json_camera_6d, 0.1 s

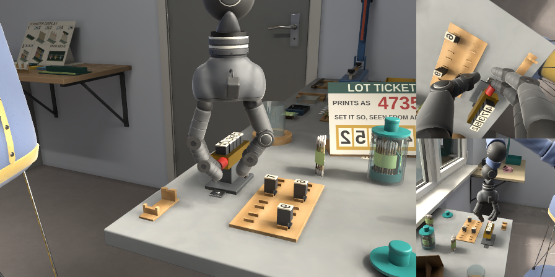R 34 44 640, 2 95 30, -100 1 4, 22, tips 0 -23 177, 15 21 178, -15 23 179. Camera 311, -2 -95 -31
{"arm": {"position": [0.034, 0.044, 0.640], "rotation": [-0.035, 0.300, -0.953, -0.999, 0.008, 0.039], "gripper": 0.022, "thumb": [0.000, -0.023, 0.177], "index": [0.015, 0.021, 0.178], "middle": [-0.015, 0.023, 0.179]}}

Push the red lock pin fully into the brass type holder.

{"arm": {"position": [0.034, 0.041, 0.641], "rotation": [-0.048, 0.308, -0.950, -0.999, 0.007, 0.053], "gripper": 0.007, "thumb": [0.000, -0.022, 0.176], "index": [0.015, 0.020, 0.178], "middle": [-0.015, 0.010, 0.175]}}
